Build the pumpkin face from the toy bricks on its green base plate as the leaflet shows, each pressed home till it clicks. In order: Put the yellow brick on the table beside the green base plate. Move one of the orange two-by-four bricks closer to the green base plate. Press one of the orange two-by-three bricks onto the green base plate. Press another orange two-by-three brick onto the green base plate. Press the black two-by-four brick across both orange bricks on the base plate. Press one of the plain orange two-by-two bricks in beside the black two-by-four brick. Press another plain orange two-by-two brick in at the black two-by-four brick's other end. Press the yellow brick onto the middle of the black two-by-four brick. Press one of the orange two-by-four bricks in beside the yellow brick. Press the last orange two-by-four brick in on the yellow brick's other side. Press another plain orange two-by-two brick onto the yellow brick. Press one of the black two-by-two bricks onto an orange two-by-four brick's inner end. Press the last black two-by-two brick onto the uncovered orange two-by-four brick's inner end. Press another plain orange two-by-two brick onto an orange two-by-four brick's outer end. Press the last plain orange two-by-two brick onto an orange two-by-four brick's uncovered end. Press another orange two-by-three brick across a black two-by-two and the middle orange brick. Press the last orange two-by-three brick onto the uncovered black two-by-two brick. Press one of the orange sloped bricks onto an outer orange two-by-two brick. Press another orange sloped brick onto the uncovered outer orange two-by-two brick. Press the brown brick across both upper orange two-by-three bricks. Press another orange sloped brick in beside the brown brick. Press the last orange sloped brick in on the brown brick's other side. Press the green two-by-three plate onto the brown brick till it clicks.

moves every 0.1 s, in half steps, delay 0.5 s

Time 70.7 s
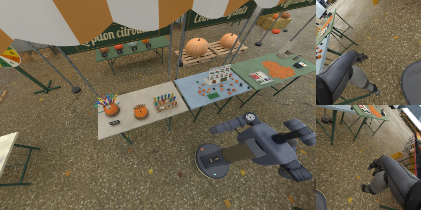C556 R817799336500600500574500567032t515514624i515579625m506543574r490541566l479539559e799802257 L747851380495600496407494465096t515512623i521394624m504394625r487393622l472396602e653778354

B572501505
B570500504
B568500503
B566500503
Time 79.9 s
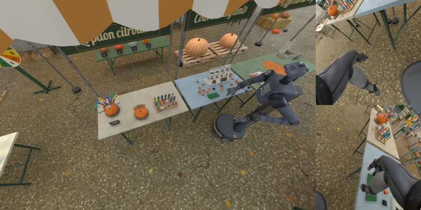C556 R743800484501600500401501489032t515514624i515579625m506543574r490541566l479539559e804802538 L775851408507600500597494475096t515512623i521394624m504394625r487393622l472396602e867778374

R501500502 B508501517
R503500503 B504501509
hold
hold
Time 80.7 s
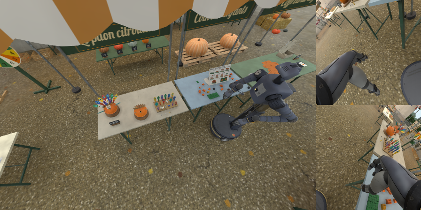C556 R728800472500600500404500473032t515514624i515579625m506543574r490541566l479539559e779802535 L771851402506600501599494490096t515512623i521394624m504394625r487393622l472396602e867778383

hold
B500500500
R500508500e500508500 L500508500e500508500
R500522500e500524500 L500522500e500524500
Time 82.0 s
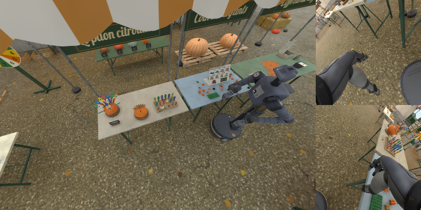C556 R728809472500600500404500473032t515514624i515579625m506543574r490541566l479539559e780811535 L771861401506600501599494490096t515512623i521394624m504394625r487393622l472396602e867787383

hold
R492504533500498500500
R485508568500496500500
R479514602500494500500
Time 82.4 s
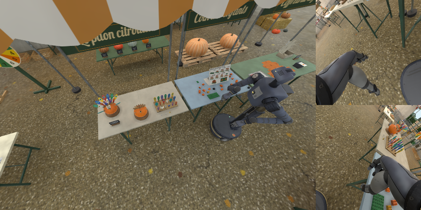C556 R728812472500600500404500473032t515514624i515579625m506543574r490541566l479539559e779815535 L771863401506600501599494490096t515512623i521394624m504394625r487393622l472396602e867791383

R475516619500492500500
R471516629500490500500
R470516631500488500500
R470516631500488500500
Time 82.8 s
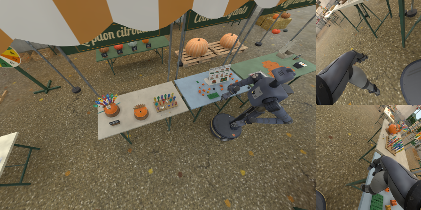C556 R727813478500600500404500471032t515514624i515579625m506543574r490541566l479539559e782814540 L771864401506600501599494490096t515512623i521394624m504394625r487393622l472396602e867791383

R470516633500488502500
R470518633500490502500
R470518633500490500500
R470518631500488500500
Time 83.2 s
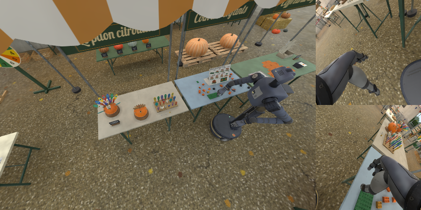C556 R721816501501600500406501466032t515514624i515579625m506543574r490541566l479539559e790811556 L771864402506600501599494490096t515512623i521394624m504394625r487393622l472396602e867791383

R471516629502490500500
R473514617502492500500
R477512603502492500500
R481512584500494502500
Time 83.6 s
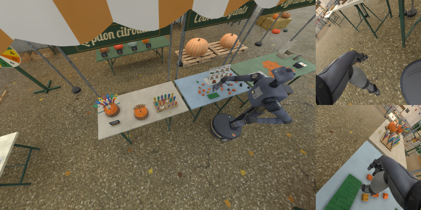C556 R715820529500600500409500458032t515514624i515579625m506543574r490541566l479539559e801802572 L771864401506600501599494490096t515512623i521394624m504394625r487393622l472396602e867791383

R484508566500496502500
R491506537
hold
hold
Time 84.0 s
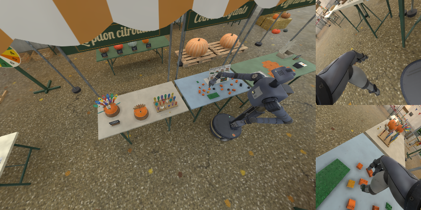C556 R709823555501600500413500451032t515514624i515579625m506543574r490541566l479539559e804794579 L771864401506600501599494490096t515512623i521394624m504394625r487393622l472396602e867791383

hold
hold
R493500496500498498500
R485506494
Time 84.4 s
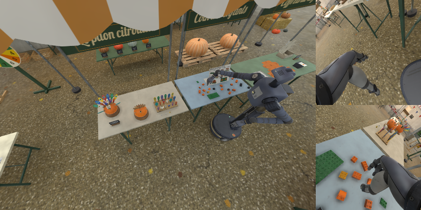C556 R706825567500600499414499449032t515514624i515579625m506543574r490541566l479539559e802792580 L771864402506600501599494490096t515512623i521394624m504394625r487393622l472396602e867791383

R475542492500492500500
R469582490500488500500
R469598490500486500500
R473590493501488502500
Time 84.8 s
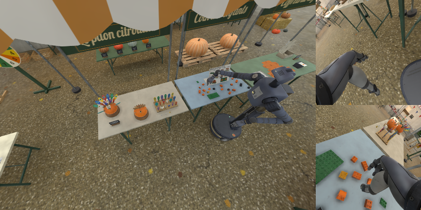C556 R705824567500600500414500449032t515514624i515579625m506543574r490541566l479539559e802792580 L771864401506600501599494490096t515512623i521394624m504394625r487393622l472396602e867791383

R481574493
R489556495502498500500
R495532497
hold
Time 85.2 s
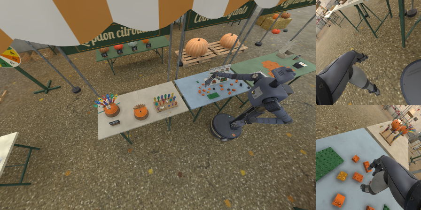C556 R700836565501600499418500443032t515514624i515579625m506543574r490541566l479539559e797795576 L771864401506600501599494490096t515512623i521394624m504394625r487393622l472396602e867791383

R500500500
hold
hold
hold
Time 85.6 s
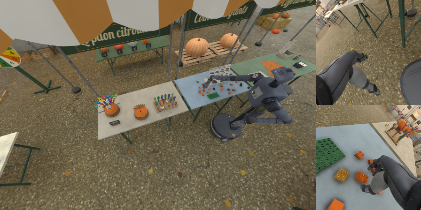C556 R697850564500600500420501440032t515514624i515579625m506543574r490541566l479539559e792799570 L771864401506600501599494490096t515512623i521394624m504394625r487393622l472396602e867791383

R500512500t500505500i500495500
R500526500
R500530500t500505500i500495500
R500526500t500504500i500495500
R500516500t500504500i500495500
R500508500t500504500i500495500
